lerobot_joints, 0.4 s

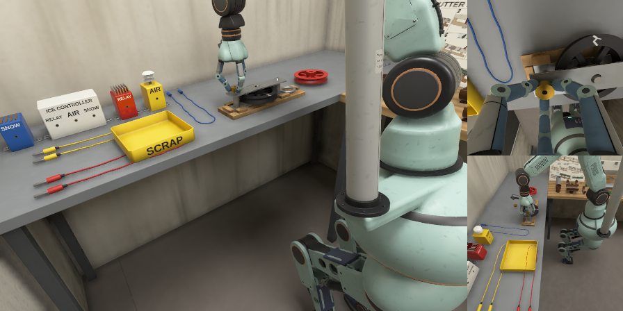R joints -25 16 96 -6 57 147, 438 199 889, -1 0 -100, -50 -87 0, 25, tips 0 -21 145, 17 11 146, -18 9 145. Torso joints 135. Base. Camera -373 559 1180, 78 -32 -53, -42 -90 -8
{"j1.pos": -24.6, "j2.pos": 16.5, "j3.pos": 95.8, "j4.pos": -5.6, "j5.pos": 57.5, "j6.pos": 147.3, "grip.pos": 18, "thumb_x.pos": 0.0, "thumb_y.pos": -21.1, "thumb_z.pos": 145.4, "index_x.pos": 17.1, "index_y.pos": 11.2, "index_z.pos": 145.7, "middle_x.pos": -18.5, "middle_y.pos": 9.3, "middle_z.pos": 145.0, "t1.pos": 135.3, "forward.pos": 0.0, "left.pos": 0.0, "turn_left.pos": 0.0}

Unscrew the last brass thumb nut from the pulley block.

{"j1.pos": -24.6, "j2.pos": 16.3, "j3.pos": 95.9, "j4.pos": -5.4, "j5.pos": 57.5, "j6.pos": 96.1, "grip.pos": 7, "thumb_x.pos": 0.0, "thumb_y.pos": 0.2, "thumb_z.pos": 133.2, "index_x.pos": -9.8, "index_y.pos": -6.9, "index_z.pos": 125.6, "middle_x.pos": 9.9, "middle_y.pos": -4.4, "middle_z.pos": 126.9, "t1.pos": 135.4, "forward.pos": -0.1, "left.pos": 0.0, "turn_left.pos": 0.0}
